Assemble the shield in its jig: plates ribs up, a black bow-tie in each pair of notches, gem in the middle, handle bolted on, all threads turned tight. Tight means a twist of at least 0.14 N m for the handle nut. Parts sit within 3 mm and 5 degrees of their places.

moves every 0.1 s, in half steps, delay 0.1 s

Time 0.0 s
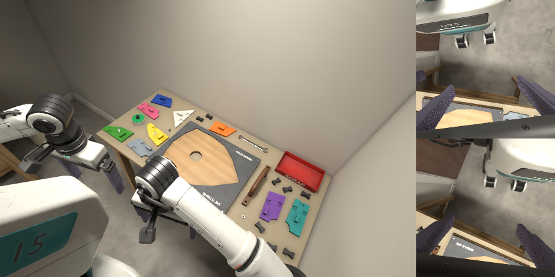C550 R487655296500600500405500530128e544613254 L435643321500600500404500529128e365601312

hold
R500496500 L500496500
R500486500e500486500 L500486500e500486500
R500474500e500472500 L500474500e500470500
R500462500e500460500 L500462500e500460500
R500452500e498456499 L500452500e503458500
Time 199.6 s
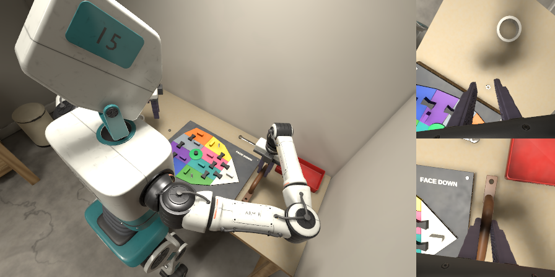C550 R574699370500600500581500441020e570639295 L451690442500600500487500599036e376623451

R398466546
R385488554
R382496554
R381500553499498502500
R381502553
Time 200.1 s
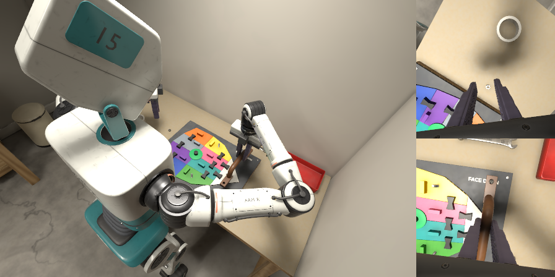C550 R547689382501600500581499441020e570637312 L451690442500600500487500599036e376622451

R386504552
R397508548
R425518534
R456524519
R481516508
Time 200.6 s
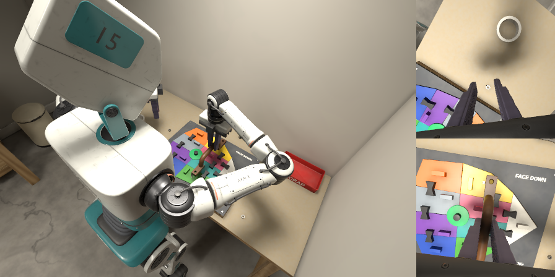C550 R519692395501600499581499442020e563638336 L451690442500600500487500599036e376622451

R496506502
hold
hold
R500506500
R500514500
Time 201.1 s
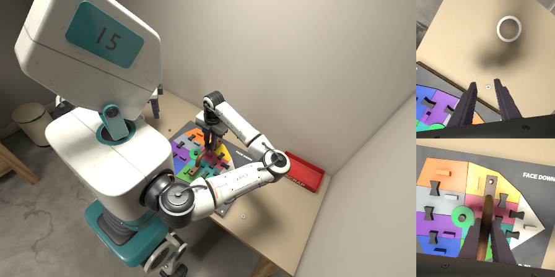C550 R517694396500600499581500442020e562639338 L451690442500600500487500599036e376622451

R500524500
R500528500
R500528500
R500522500
R500512500
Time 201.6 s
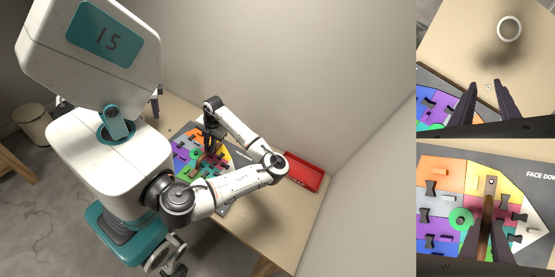C550 R516700396500600499581500442020e562642337 L451690442500600500487500599036e376623451

R500504500
hold
hold
R500502500500500500520
hold
hold
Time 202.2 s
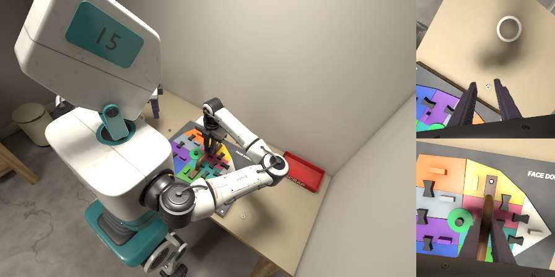C550 R517701396500600499581500442021e562643337 L451690442500600500487500599036e376622451

hold
hold
hold
R500490500 L507510500500500500489
R500472500 L520528503e522500507
R515450496500490500500 L537554508
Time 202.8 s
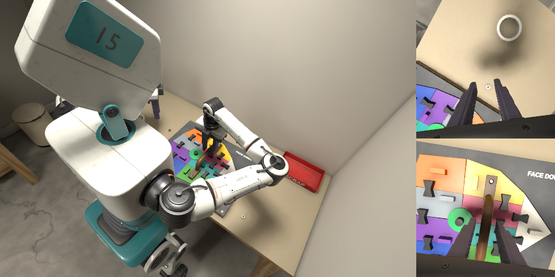C550 R517700396500600499581500442040e562643337 L452692442500600500486500599035e377623451

R541432488500472500500 L554580511
R571438475500452500500 L554586508
R597464467500434500500 L539570504
R613488462500424500500 L520542503
R619498461500420500500 L509516502
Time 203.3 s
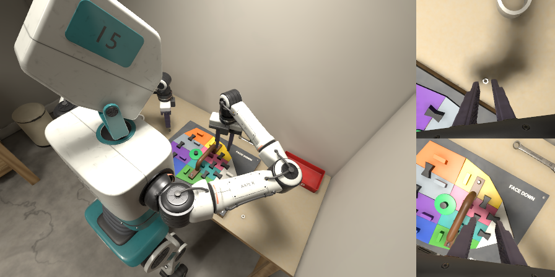C550 R534687390500600500598500479040e567636327 L463711444499600500487500599025e390629455

R619500461500418500500
R617500460500418500500
R614502461498418499500
R610506463500422497500
R592510471501436498500
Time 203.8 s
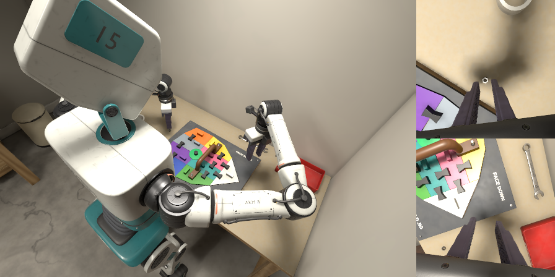C550 R566687380499600500586500551040e570636308 L464711444500600500487500599025e391630455

R560516480500458500500
R530516490498476499500
R512508497
hold
hold
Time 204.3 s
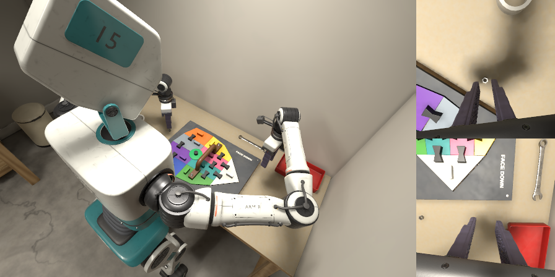C550 R577690376500600500568500573040e571637302 L464711444500600500487500599025e391630455

hold
L500522500500502500500
L498540499500504500500e504510501
Re501490496 L498546499
L502538501500502500500
L500524500
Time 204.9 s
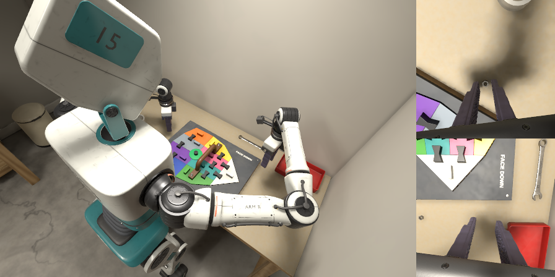C550 R577690376500600500568500573040e571636302 L464718444500600500488500599025e392632455

hold
hold
L500500500500500500475
L500500500
hold
hold
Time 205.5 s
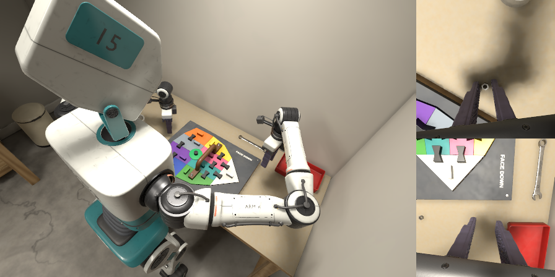C550 R577690376500600500568500573040e571635302 L464721444500600500489500599025e392633455

hold
hold
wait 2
L500482500
L500458500
L501426498
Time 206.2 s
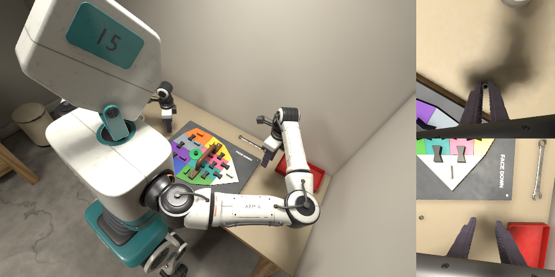C550 R577690376500600500568500573040e571635302 L464720444500600500489500599012e392633455

L503402492500496500500e492452497
L515400466500484500500
L528414439499470502500
L540448413499460502500
L548478396499452502500
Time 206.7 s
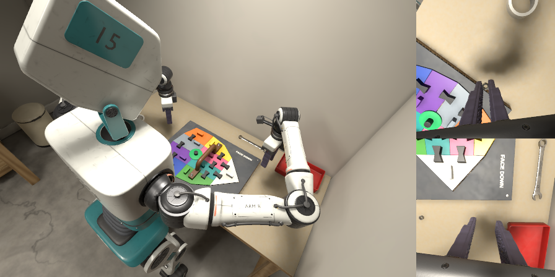C550 R577690376500600500568500573040e571635302 L467697437500600500477500597012e394622455

L551496388497446500500e592478491
L551500388498446499500
L551502388498446499500
L551500388498446499500
L550500390498444499500
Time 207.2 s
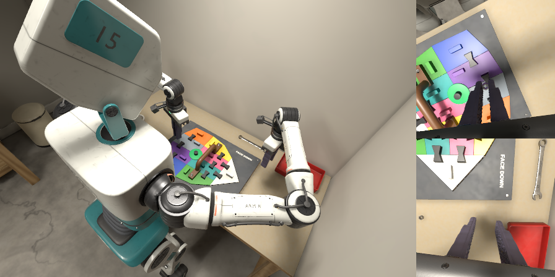C550 R577690376500600500568500573040e571635302 L481694408500600501435499576012e420617451

L553500389498446499500e601484445
L551504391498446499500e597484437
Re500506500 L548512396498448499500
L538532416498458499500
L527552440498470499500
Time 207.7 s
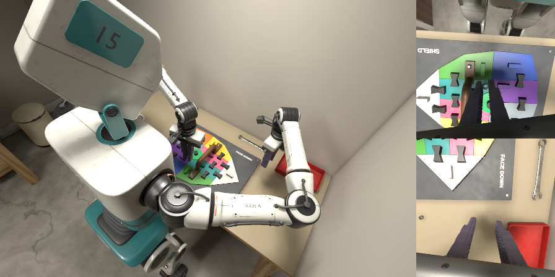C550 R577690376500600500568500573040e571635302 L494695378500600500406499535012e447613435

L517554468498484499500
L507544488498494499500
L501524498
hold
hold
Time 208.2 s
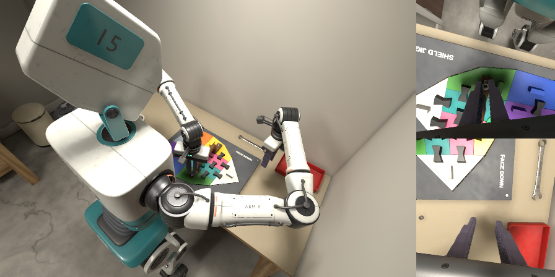C550 R577690376500600500568500573040e571636302 L498707370500600499402500521012e456620429

hold
L498500499
L497502498
L498506499
L498510499
L500512500
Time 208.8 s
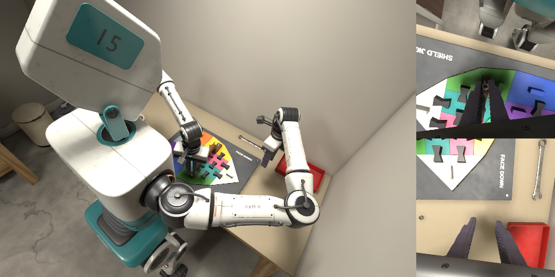C550 R577690376500600500568500573040e571636302 L498707369500600499402500521012e456620429

L500512500
L500508500
hold
hold
L499500502501548498500
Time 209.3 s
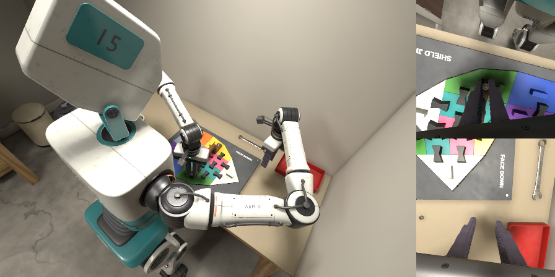C550 R577690376500600500568500573040e571636302 L498709369500600499402500521012e456621429

L499500502501598498500
L499500502500616500500e500506500
L500500500502616501500
L500500500502616501500
L499500502500616500500
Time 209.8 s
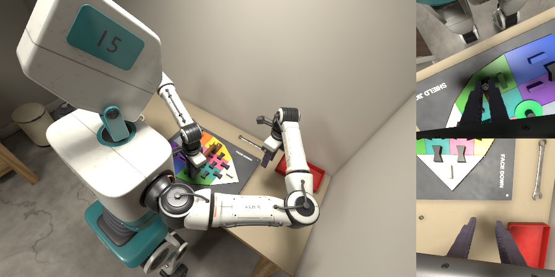C550 R577690376500600500568500573040e571636302 L498709369500600500446500584012e456623429

L499500502498616499500e498504503
L499500502500618500500
L499502502502618501500
L499502502500618500500
L499500502500616500500e500502500
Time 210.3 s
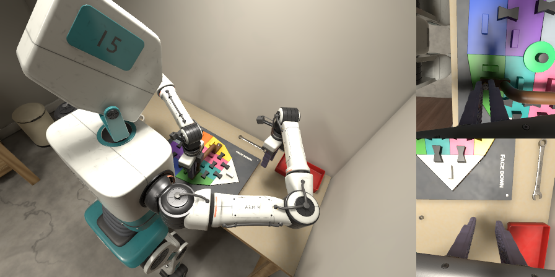C550 R577690376500600500568500573040e571636302 L498709369500600500551500586012e456625430

L499500502500616500500
L499500502500618500500
L499500502500618500500e500502500
L499500502500616500500
L499500502500616500500
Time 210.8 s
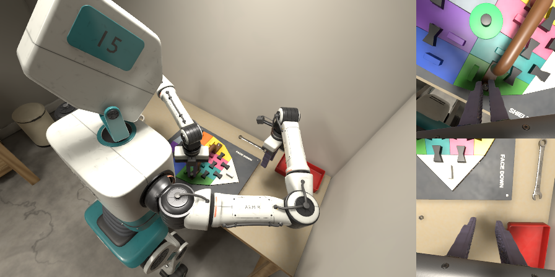C550 R577690376500600500568500573040e571636302 L498709369500600500600500494012e456627430

L499500502500618500500e499500502
L499500502500618500500
L500500500500616500500
L500502500500616500500e500504500
L500500500500618500500
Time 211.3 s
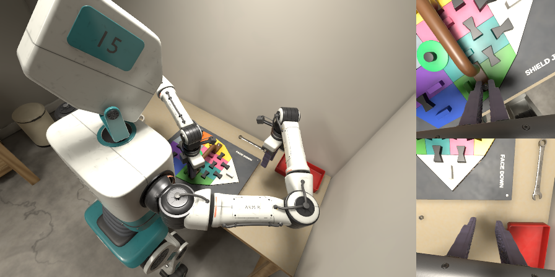C550 R577690376500600500568500573040e571636302 L498709369500600500541500409012e456628430

L500500500500618500500
L500500500500616500500e499500502
L500500500500608500500
L500500500500568500500
L500500500499526502500
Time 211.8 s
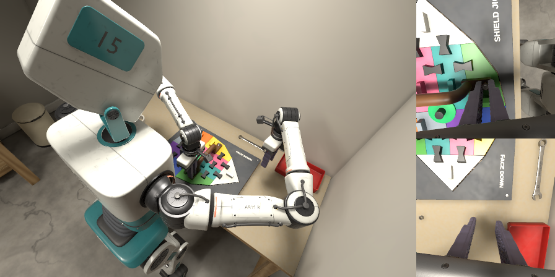C550 R577690376500600500568500573040e571636302 L498709369501600501439501420012e456629430

hold
hold
L500500500500498500510
L500500500500498500509
L500500500500500500500
hold
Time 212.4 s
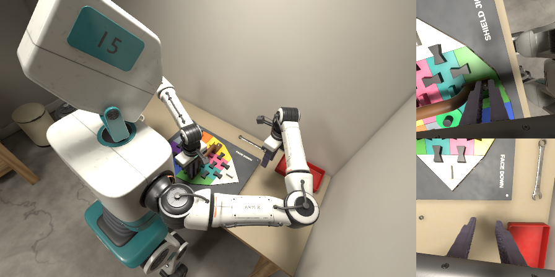C550 R577690376500600500568500573040e571636302 L498709369500600500431500428012e456629431

hold
hold
L500500500500492500500
L500500500500452500500
L500500500500408500500
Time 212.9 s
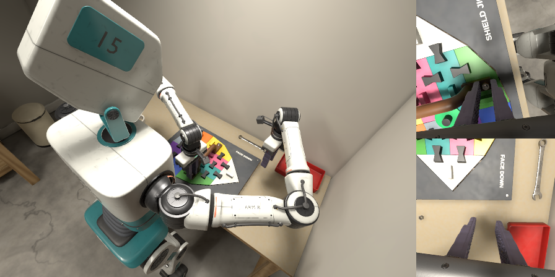C550 R577690376500600500568500573040e571636302 L498709369500600500436500423021e456629431

L500500500500388500500e500496500
L500500500500384500500
L500500500500384500500
L498502499500384500500e501492498
L500500500500382500500
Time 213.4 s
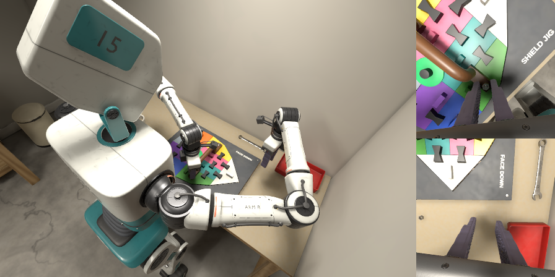C550 R577690376500600500568500573040e571636302 L498710369500600500534500406021e456629431

L500500500500382500500
L500500500500384500500e500492497
L500500500502384501500
L500498500502384501500
L500498500500384500500
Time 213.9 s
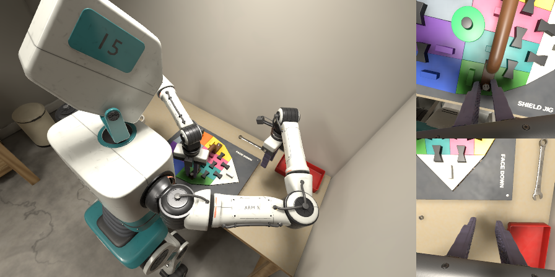C550 R577690376500600500568500573040e571637302 L498710369500600501599500487021e456627430

L500500500500384500500e500492500
L500502500500384500500
L501500498500384500500
L498502499500384500500e498490499
L500500500500382500500
